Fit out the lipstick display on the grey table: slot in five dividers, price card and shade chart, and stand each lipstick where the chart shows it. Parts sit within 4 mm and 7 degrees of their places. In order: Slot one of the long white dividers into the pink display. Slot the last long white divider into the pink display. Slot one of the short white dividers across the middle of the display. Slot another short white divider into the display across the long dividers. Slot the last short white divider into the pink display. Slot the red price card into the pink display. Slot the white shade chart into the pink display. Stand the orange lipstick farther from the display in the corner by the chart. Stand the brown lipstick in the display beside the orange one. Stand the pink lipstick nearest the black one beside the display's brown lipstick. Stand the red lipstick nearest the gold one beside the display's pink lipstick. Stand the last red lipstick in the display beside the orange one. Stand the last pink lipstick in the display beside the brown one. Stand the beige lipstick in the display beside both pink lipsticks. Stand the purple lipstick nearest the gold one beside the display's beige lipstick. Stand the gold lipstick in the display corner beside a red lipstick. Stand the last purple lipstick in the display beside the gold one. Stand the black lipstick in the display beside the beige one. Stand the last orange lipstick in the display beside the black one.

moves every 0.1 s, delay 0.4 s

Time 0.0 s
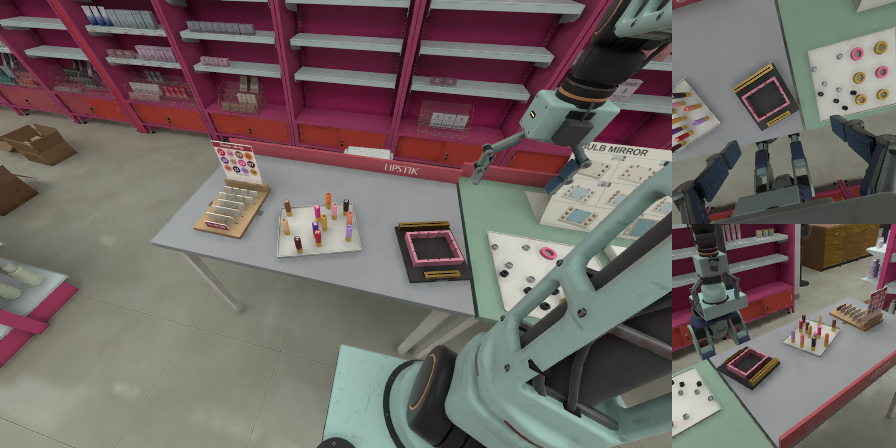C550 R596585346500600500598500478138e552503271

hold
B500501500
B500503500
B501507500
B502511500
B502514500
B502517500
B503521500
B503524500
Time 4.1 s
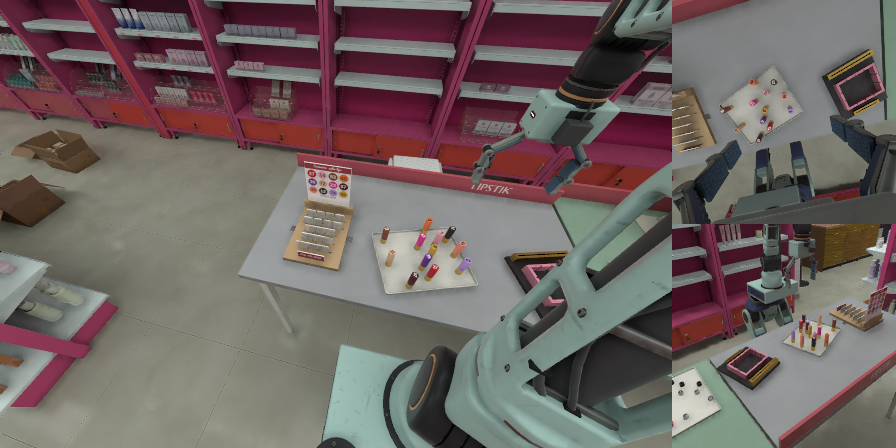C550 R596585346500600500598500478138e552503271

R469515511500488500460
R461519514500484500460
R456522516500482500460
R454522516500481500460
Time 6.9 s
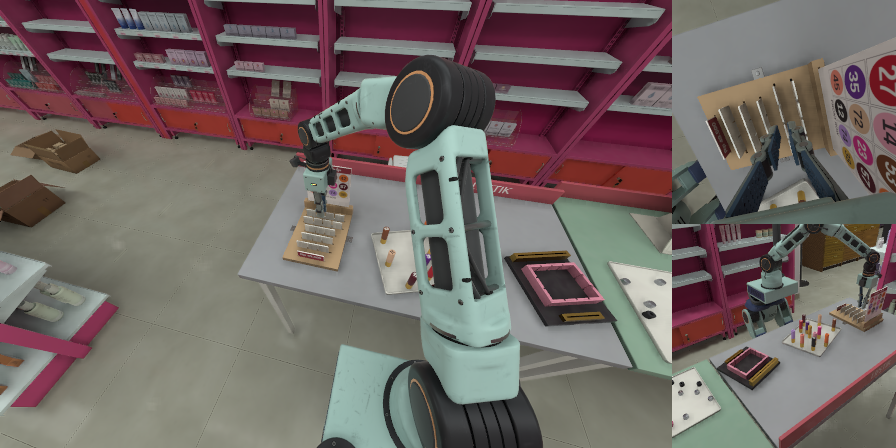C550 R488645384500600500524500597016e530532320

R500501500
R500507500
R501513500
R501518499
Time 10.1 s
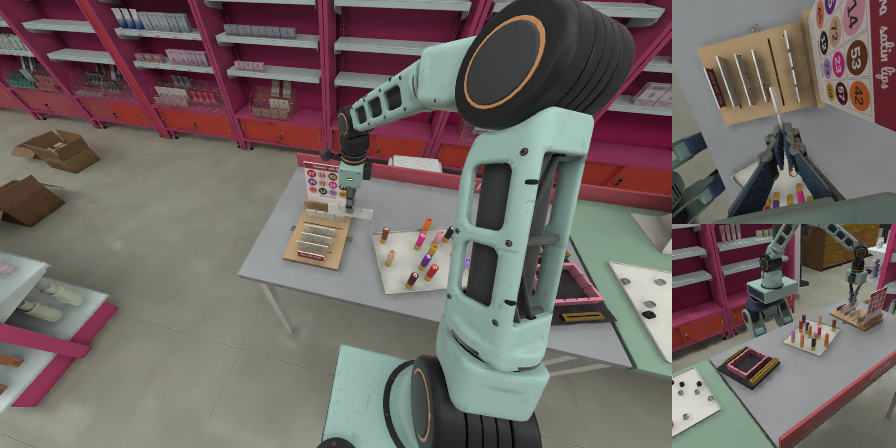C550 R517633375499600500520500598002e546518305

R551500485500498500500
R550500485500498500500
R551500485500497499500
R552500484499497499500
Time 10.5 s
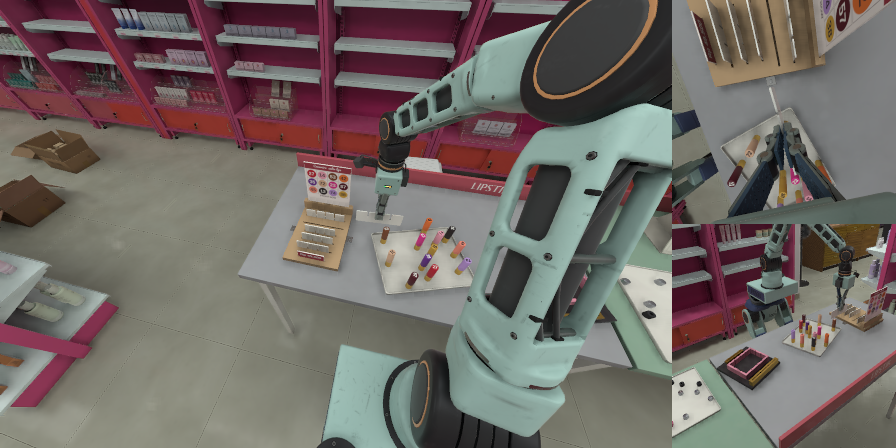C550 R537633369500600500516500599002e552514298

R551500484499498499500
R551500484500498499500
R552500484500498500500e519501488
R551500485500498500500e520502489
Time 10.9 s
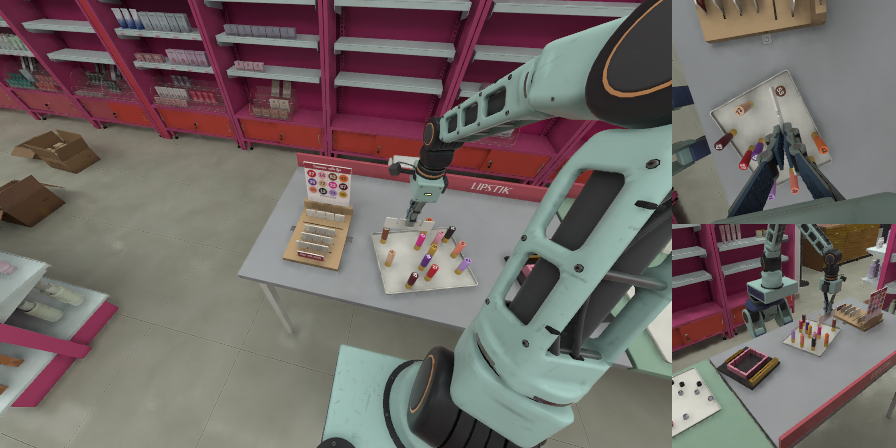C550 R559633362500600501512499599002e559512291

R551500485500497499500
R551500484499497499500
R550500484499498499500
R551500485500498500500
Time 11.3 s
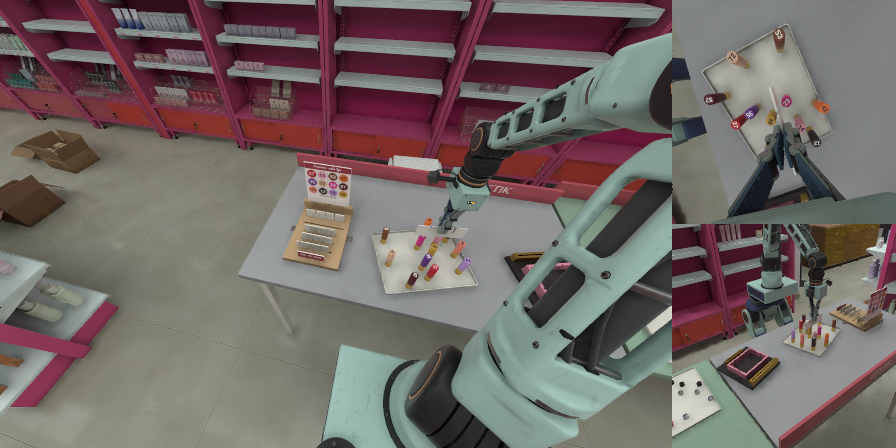C550 R582633355499600500509500600002e566511286

R551500485500498500500
R551500484500498499500
R551500484500497499500
R551500484500497499500
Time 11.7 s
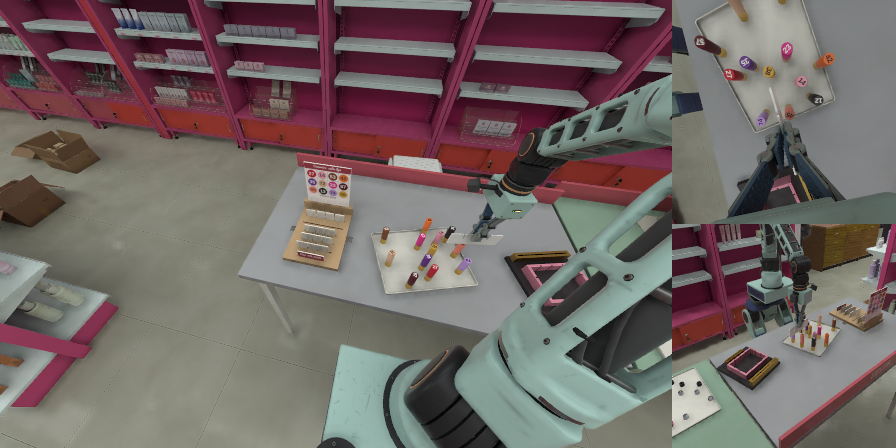C550 R607633347499600500505500600002e577514281

R552500484500498499500
R552500484500498500500
R551500485500498500500
R551502485500498499500
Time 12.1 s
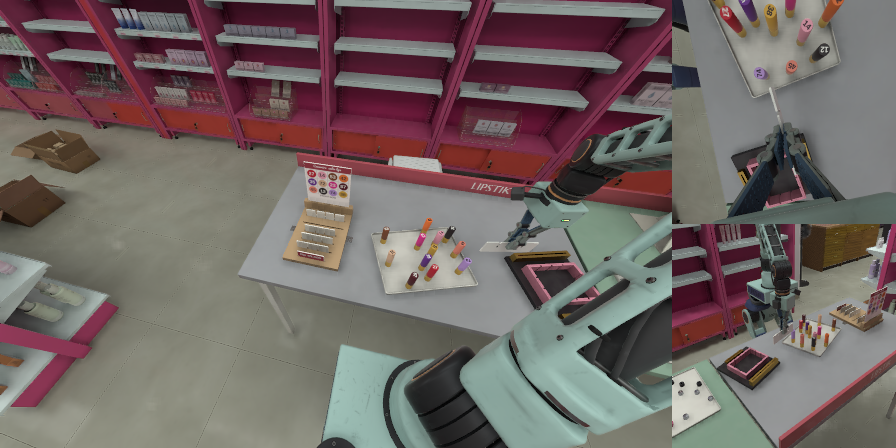C550 R627633341500600500501500600002e584517279

R549507485500497499500
R547512486
R534519490500499499500
R519523494500499499500
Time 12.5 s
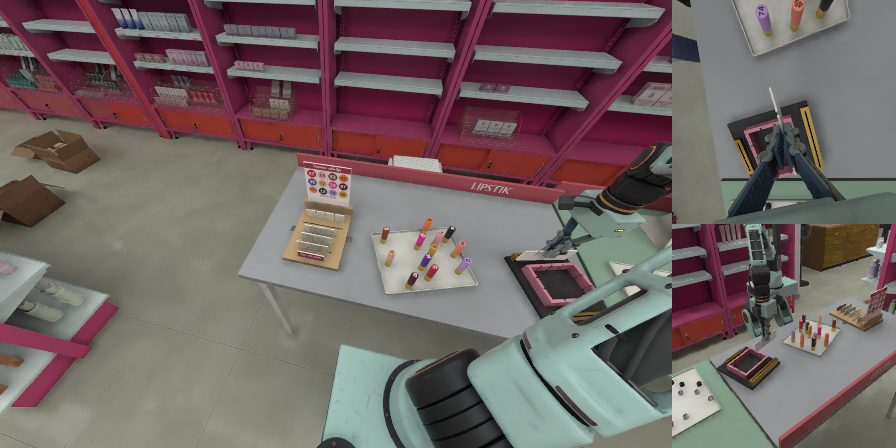C550 R652633334499600500497500600002e597526277

R507519498
R502511500
R500505500
R500502500
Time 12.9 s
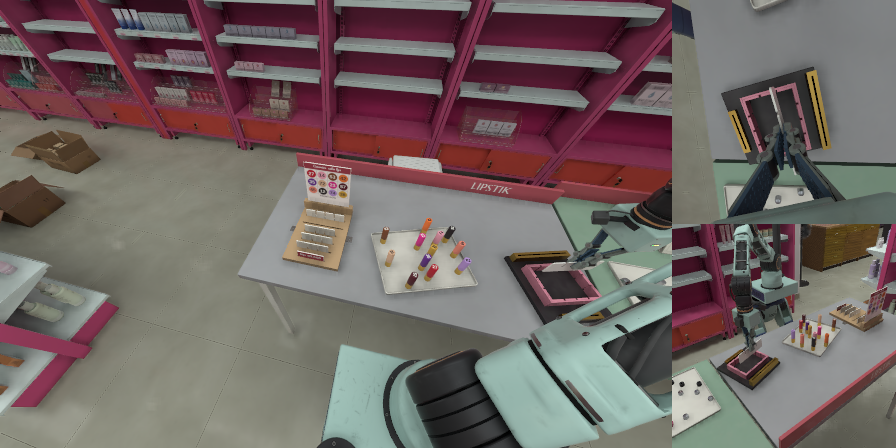C550 R667641329499600500495500600002e606535277

hold
hold
R500502501
R500505502
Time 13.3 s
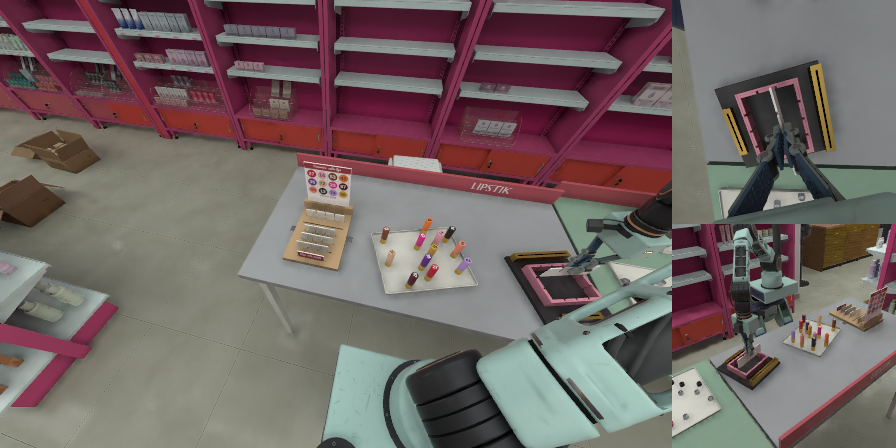C550 R668644329500600500495500600002e607537277

R500506502
R500505501
R500505500
R500505499
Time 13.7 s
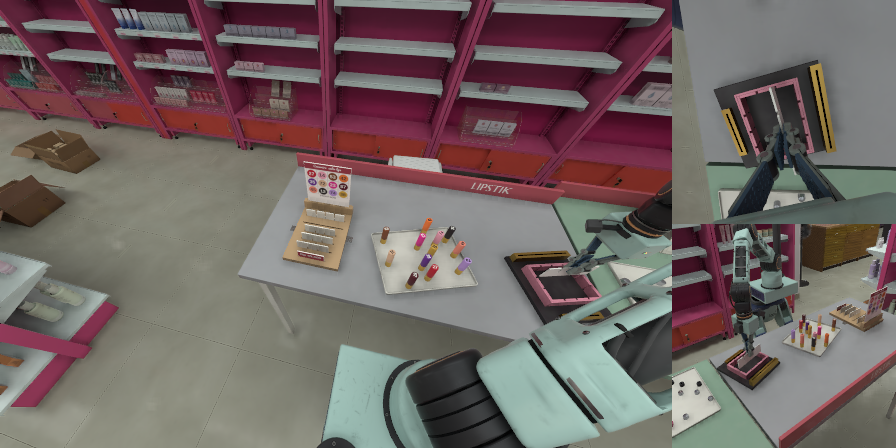C550 R668645329500600500495500600002e608537278

R500503501
R500501503
R500501501
R500501498
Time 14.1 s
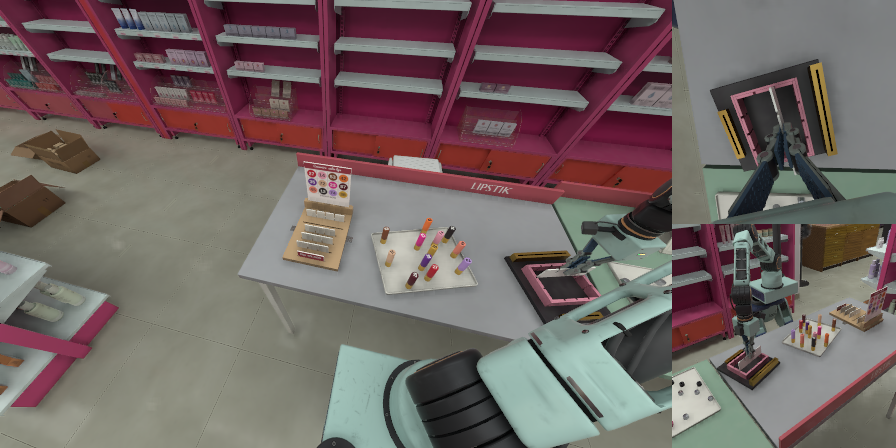C550 R668647329500600500495500600002e608538278

R500501499
R500501501
hold
R500501500
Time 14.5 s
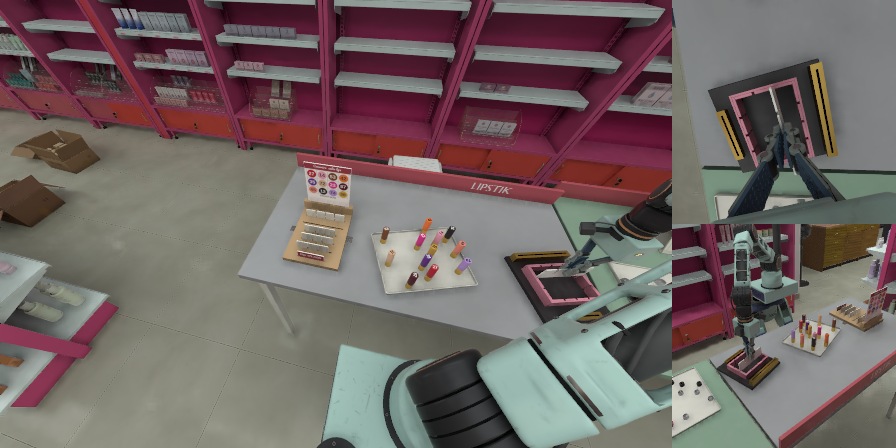C550 R668648330500600500495500600002e608539278

hold
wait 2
R500507500
R500515500501500500500
R500516500
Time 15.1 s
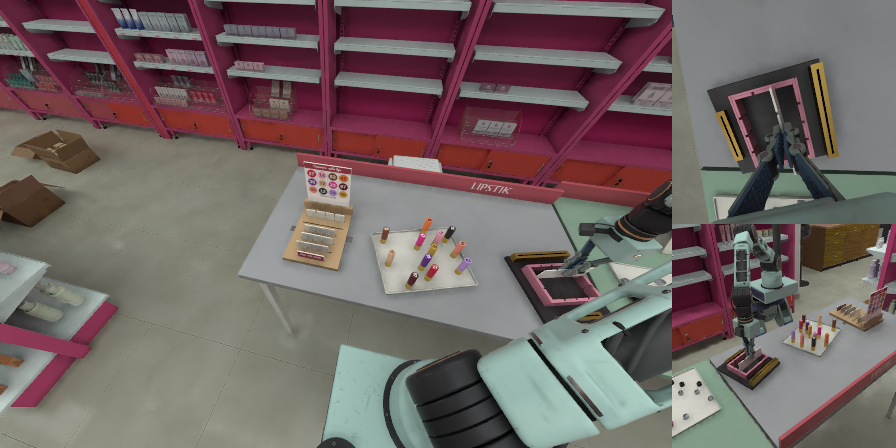C550 R668649330500600500495500600002e609539278

R500511500500500500510
R499506500
R500502500
hold
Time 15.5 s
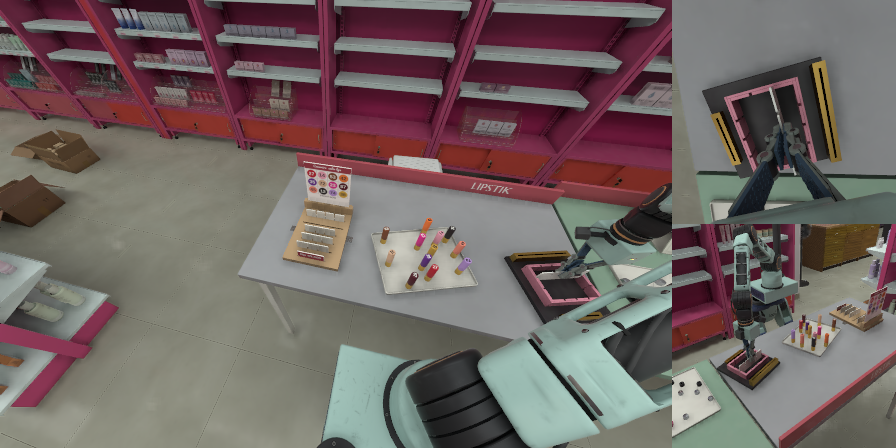C550 R668654330500600501495499600002e610541278

hold
hold
hold
R500489500
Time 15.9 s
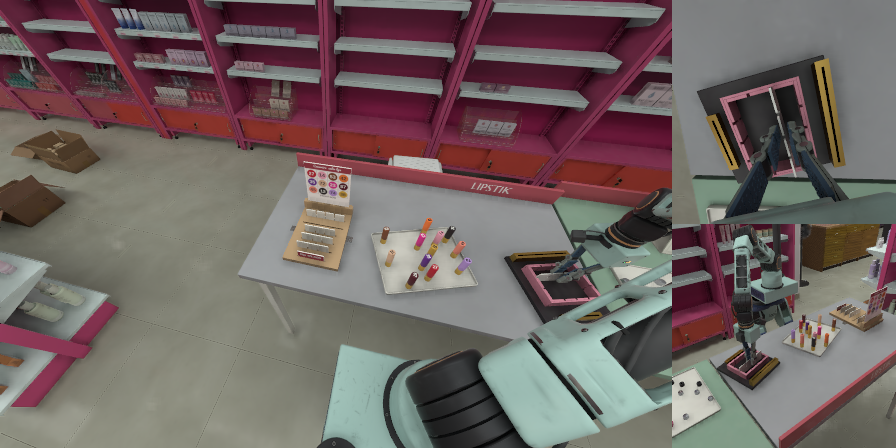C550 R668655330500600500495499600016e610542279

R498478501
R490467503
R479464507500501500500
R465472512500502500500
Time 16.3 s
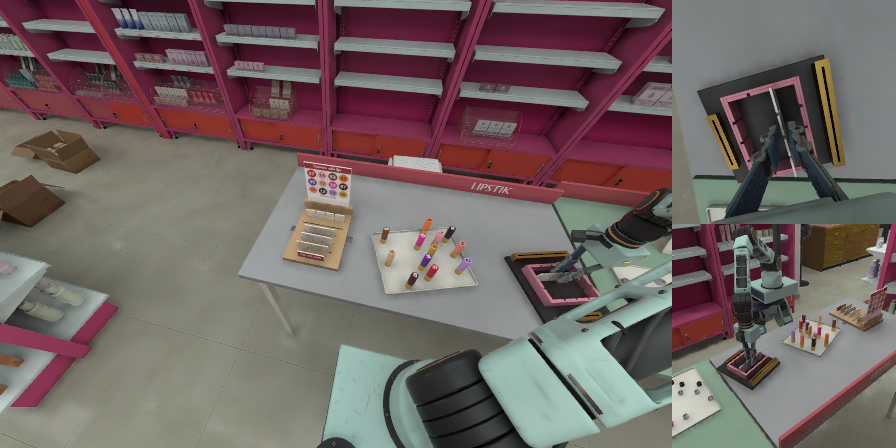C550 R668655329499600500495500600016e610542279

R455484516501503500500
R450494518
R449498518500502501500
R449500518500503501500
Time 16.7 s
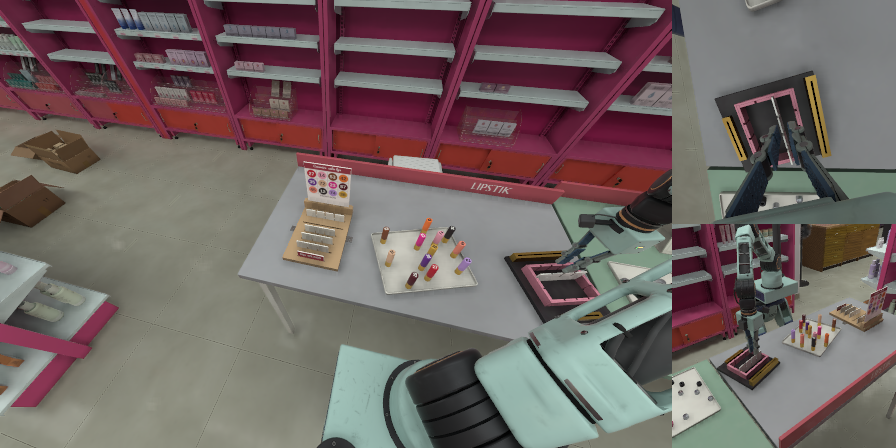C550 R659640333500600501496499600016e602531278

R449500518
R449500518500502500500
R449500518501503501500
R449500518501503501500
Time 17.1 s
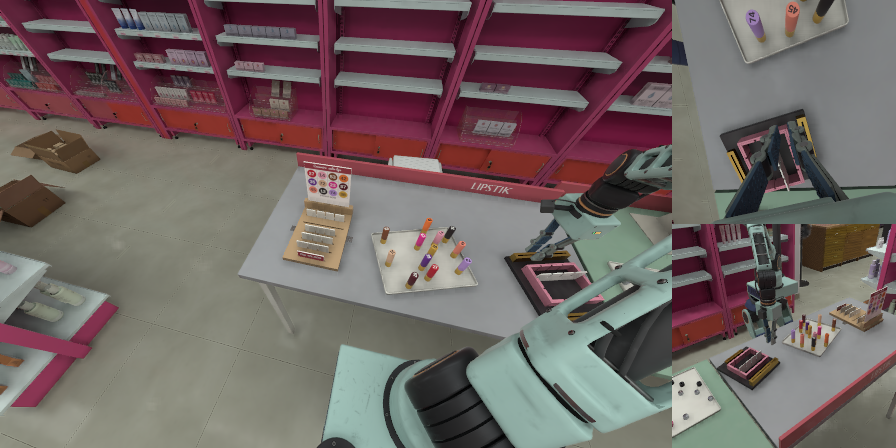C550 R636638340500600502500498600016e591522280

R449500518
R449500518500502500500
R449500518500503501500
R448500518501503501500
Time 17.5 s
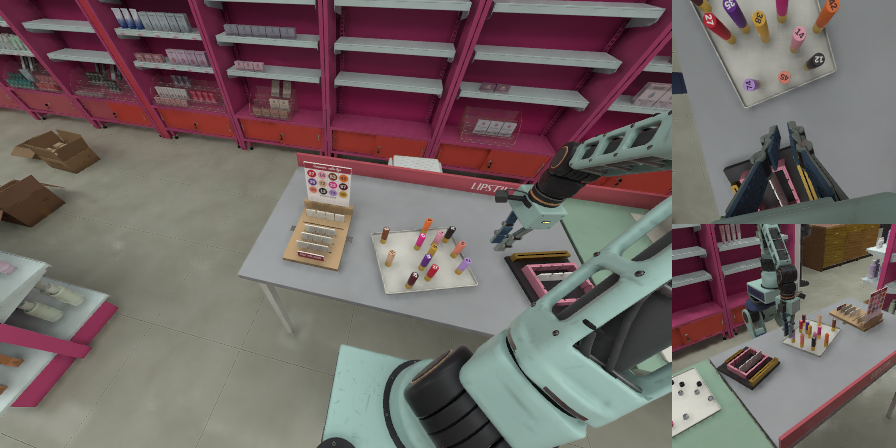C550 R614638348500600502504498600016e581517283

R449500518501502500500
R448500518500502500500
R449500518500502501500
R449500518501502501500
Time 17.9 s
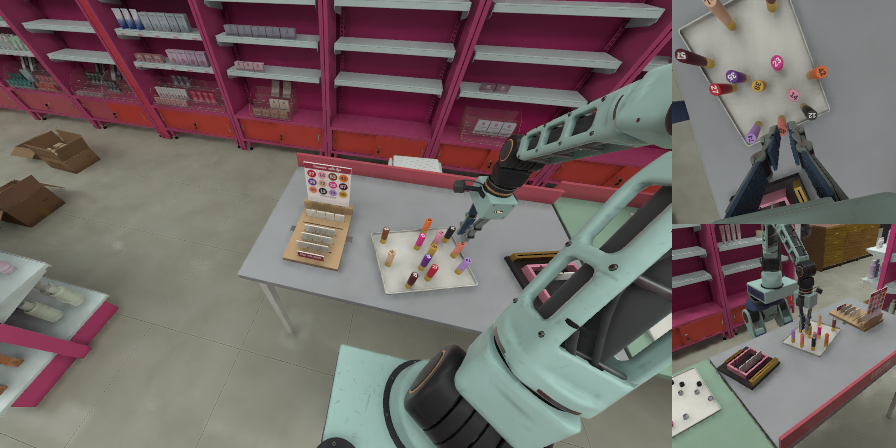C550 R594638355501600502507498600016e574515287

R448500518501503501500
R449500518
R449500518500502500500
R449500518501503500500
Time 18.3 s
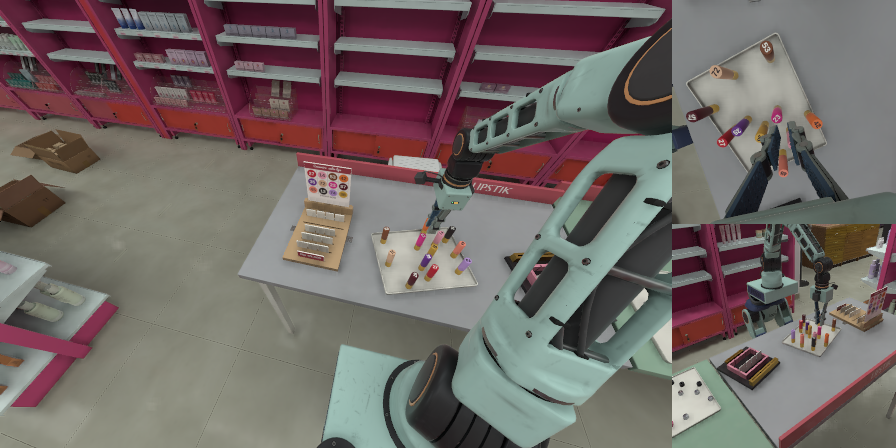C550 R572638363501600503511497599016e566514292

R448500518
R448500518501502501500
R449500518501503501500
R449500518
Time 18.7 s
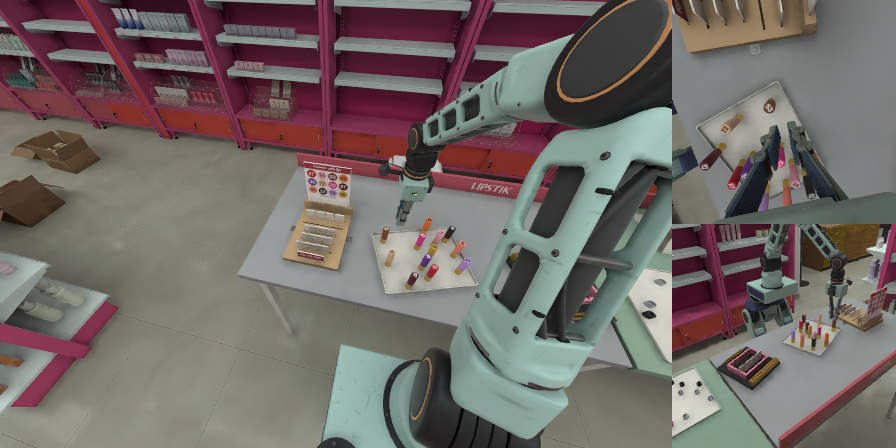C550 R549638371501600503515497599016e558515298

R449500517500502500500
R448500518501503500500
R448501518
R450505517501502500500
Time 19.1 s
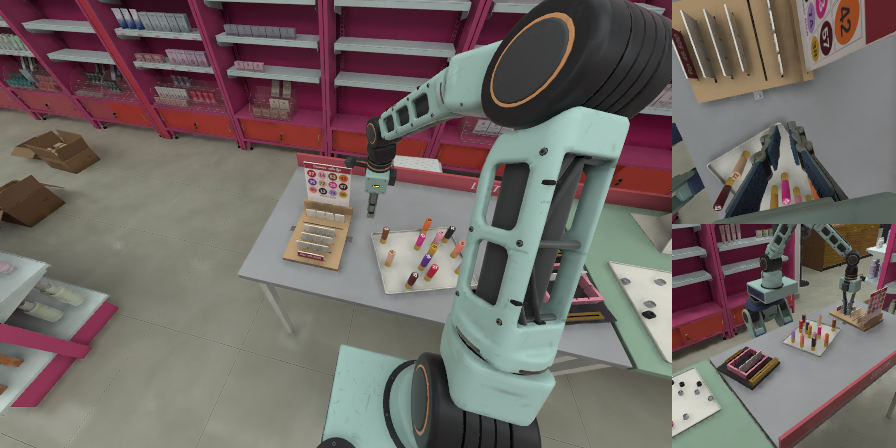C550 R526638379501600504518496598016e549518305

R453511517501502501500
R465518513501502501500
R479522508
R490519503
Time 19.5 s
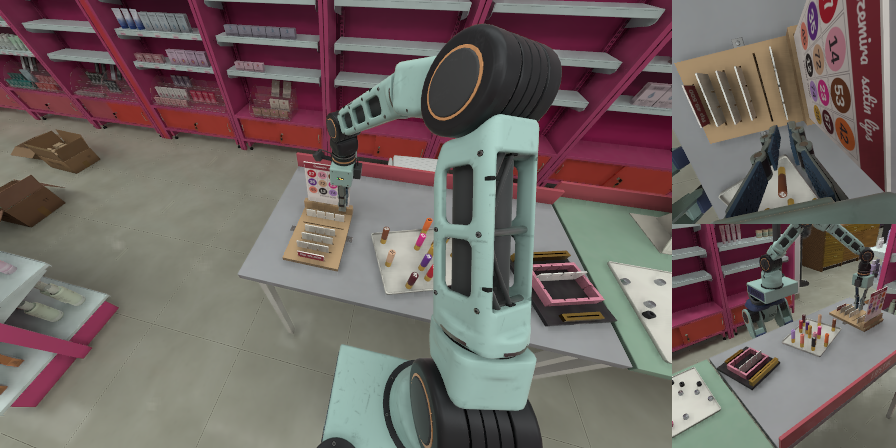C550 R504639387502600505521495598016e538524314

R497512501
R500505500
R501502500500500500500
hold
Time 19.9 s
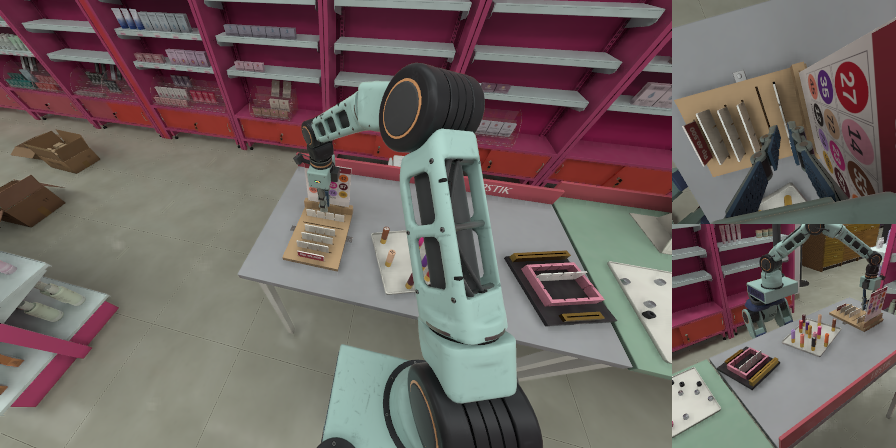C550 R490647391501600505524495597016e529533321

R500500500
R500501500
R500508500
R500516501
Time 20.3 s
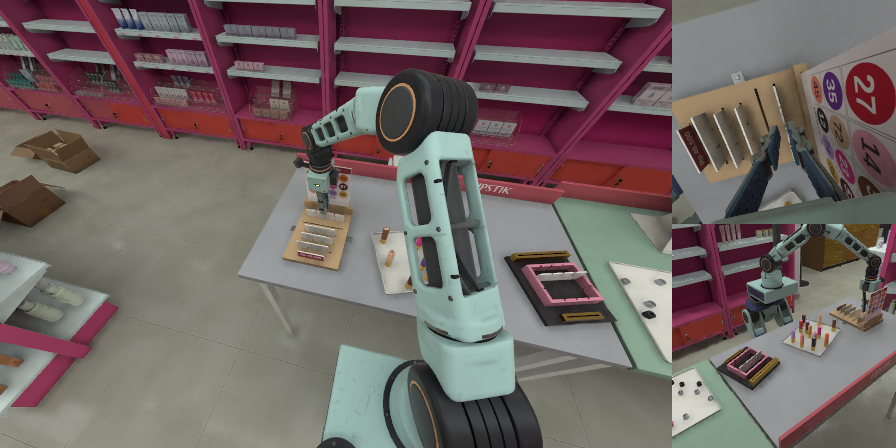C550 R490649392501600505524495597016e528535322

R500520501
R500517501
R500510500
hold
hold
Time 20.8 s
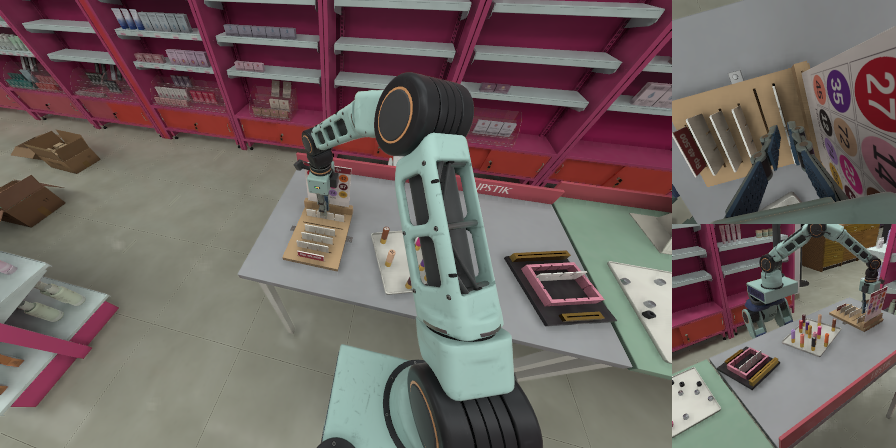C550 R490654392501600505524495597016e527538324

R500500500500500500484
hold
hold
hold
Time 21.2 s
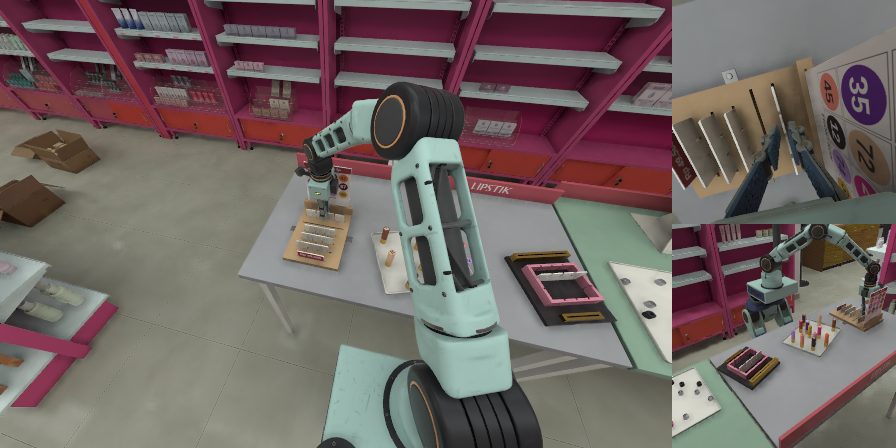C550 R490657392501600505524495597016e527539325

hold
hold
hold
hold
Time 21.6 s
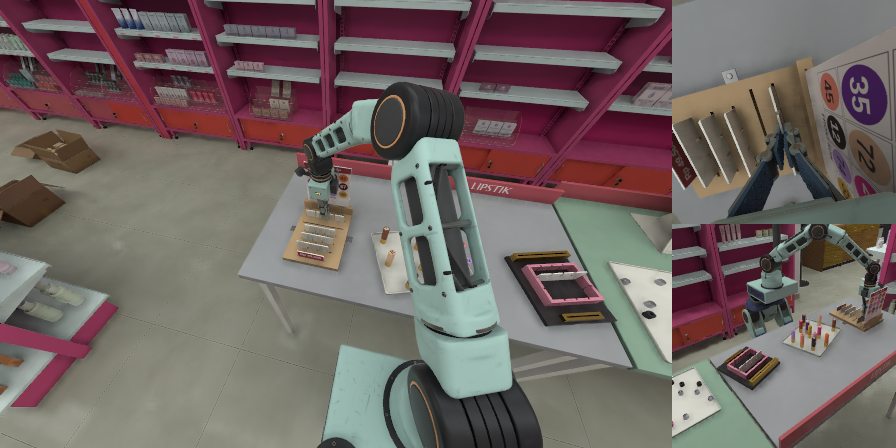C550 R490657392501600505524495597002e527539325

R500491500
R501480499
R503467498
R506458497
R517457493
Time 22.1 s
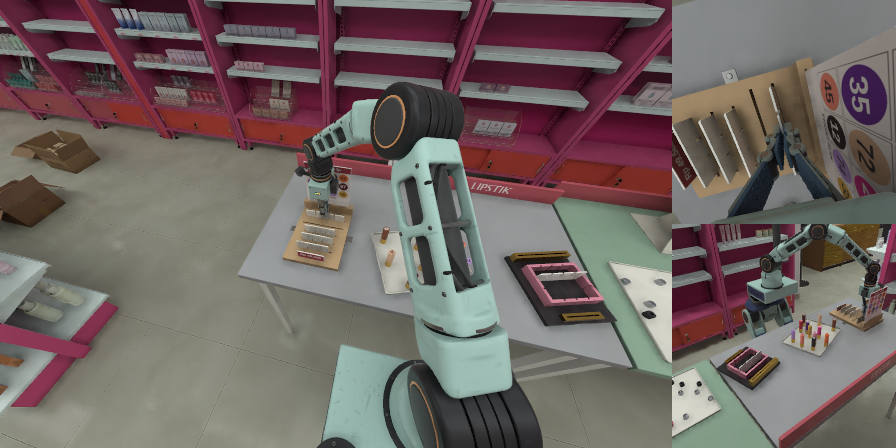C550 R490657392501600505524495597002e527539325

R530463488499499500500
R541476484499498500500
R548489481499498500500
R550497480499498500500
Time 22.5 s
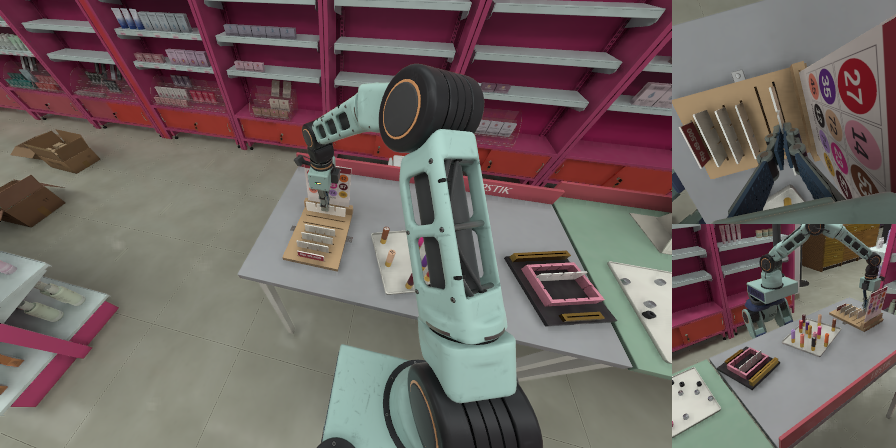C550 R492642391501600505524494597002e531529318

R551499480499497500500
R551500480499497500500
R551500481499498499500
R551500480499498499500
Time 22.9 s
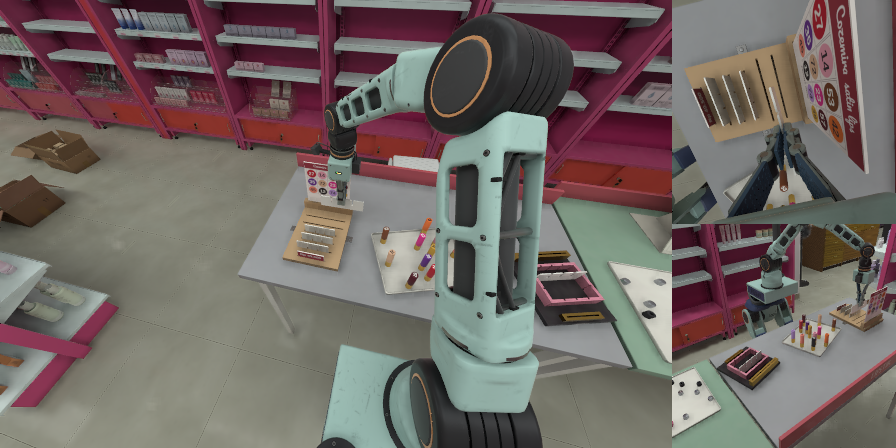C550 R508633385501600505522495597002e539521310

R550500480499498500500
R551500480499497500500
R552500480499497499500
R550500480499498499500
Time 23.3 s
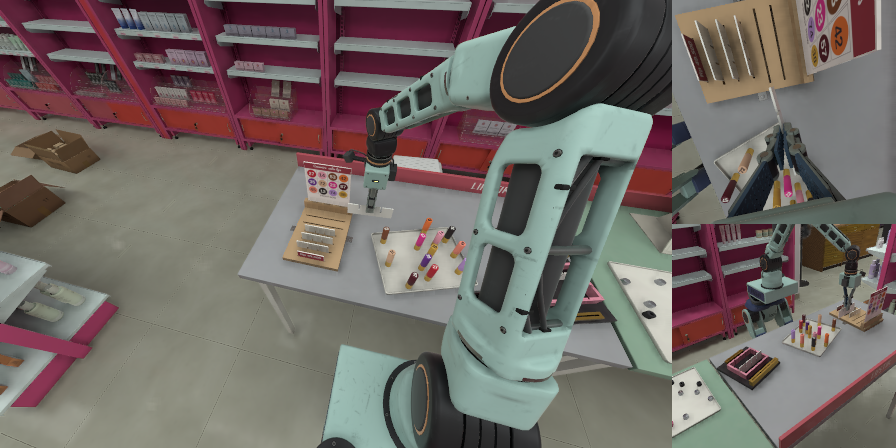C550 R531633376501600505518495598002e549515301

R550500480499498499500
R551500479499498500500
R551499480499498500500
R551500480499497500500
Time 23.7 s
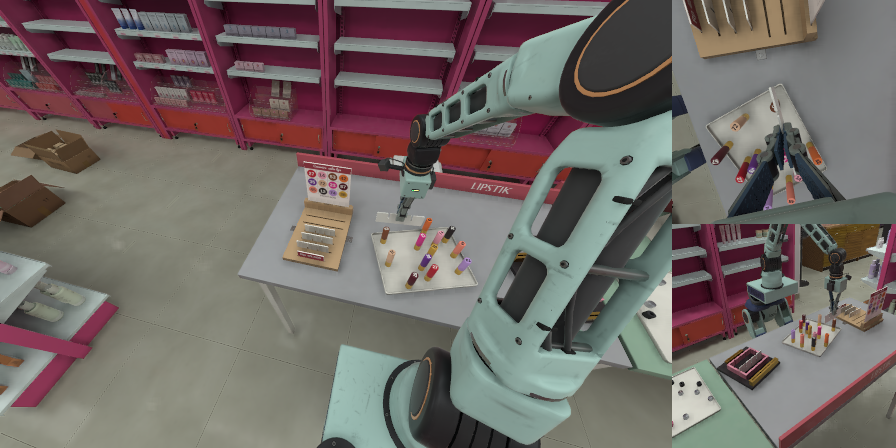C550 R556633366500600504513496599002e558511291

R550500480
R550500480499498499500
R551500480499497499500
R552500480
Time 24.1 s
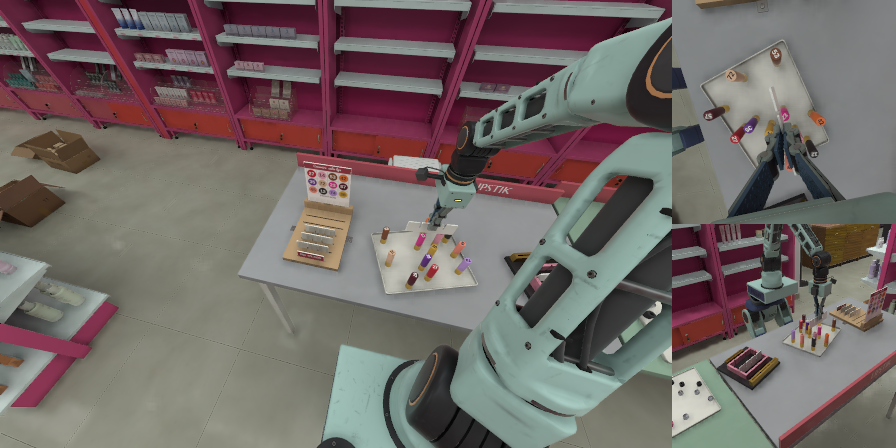C550 R575633358500600503511497599002e563510286

R551500480500498500500e521505489
R550500480500497499500
R551500479499497499500
R551500479
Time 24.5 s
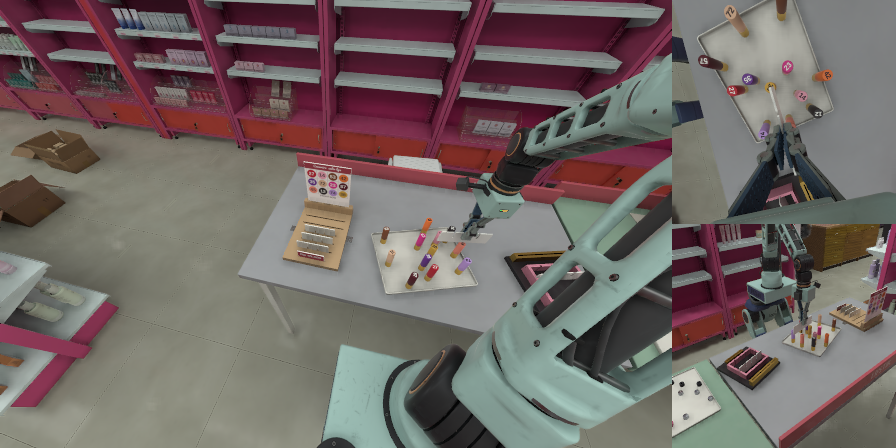C550 R600633348500600502506498600002e572511281

R551500480500498500500
R549500480500497500500
R550500479499498499500
R552501480499498499500
